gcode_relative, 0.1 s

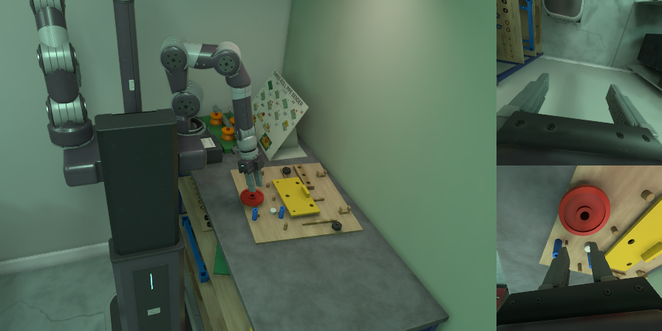R -62 -421 109, -27 -18 -95, 54 -84 0, 34. L 386 209 367, 0 0 -100, 0 100 0, 94. Base. Camera -1200 84 1082, 75 -31 -58, -33 -94 8

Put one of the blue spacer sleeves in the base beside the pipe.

T1 G91 G1 X-16.8 Y6.0 Z-3.7 A-0.2 B0.5 C-3.5 S34.0
